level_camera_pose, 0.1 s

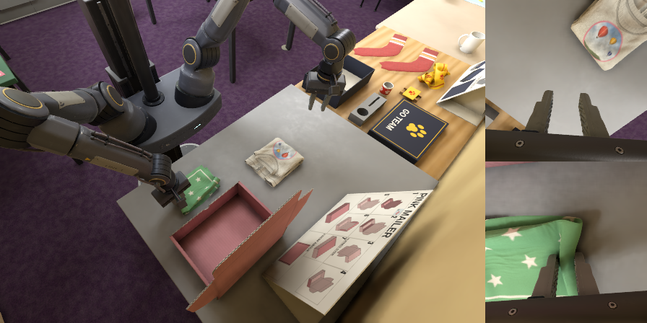R -204 818 376, 6 100 6, -73 9 -68, 19. L 264 620 637, 0 100 0, -99 0 12, 31. Base. Camera 832, 1 83 55, 100 -2 0
R449704344506600506427509432019 L566655409500600500401500512031 B500500500

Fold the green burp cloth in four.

R449705344506600506427509432015
